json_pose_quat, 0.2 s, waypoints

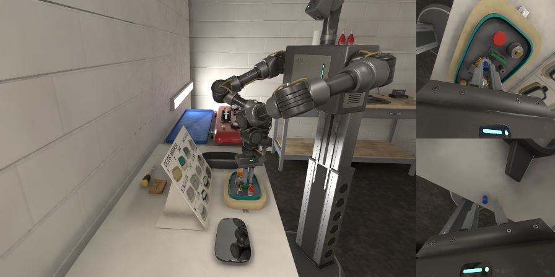R 236 -169 50, 0 0 -100, 27 -96 0, 31. L 458 64 75, 1 0 -100, 99 -12 1, 13. Base. Camera 980 870 625, -36 -87 -35, -92 38 0
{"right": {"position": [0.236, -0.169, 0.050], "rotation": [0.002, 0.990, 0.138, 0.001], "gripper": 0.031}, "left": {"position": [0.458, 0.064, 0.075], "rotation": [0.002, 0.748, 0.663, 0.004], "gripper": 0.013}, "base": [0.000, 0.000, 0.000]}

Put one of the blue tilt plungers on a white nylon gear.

{"right": {"position": [0.236, -0.168, 0.045]}, "left": {"position": [0.458, 0.064, 0.074], "rotation": [0.000, 0.749, 0.663, 0.002], "gripper": 0.000}}
